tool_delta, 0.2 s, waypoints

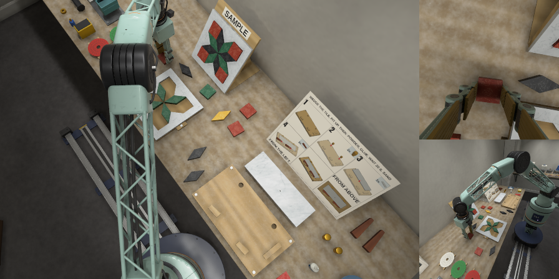R -218 1233 845, 0 100 0, 64 0 -77, 53. Base. Camera 1272, -1 94 33, 100 1 0

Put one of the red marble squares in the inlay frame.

R493510470500500500491 B500500500
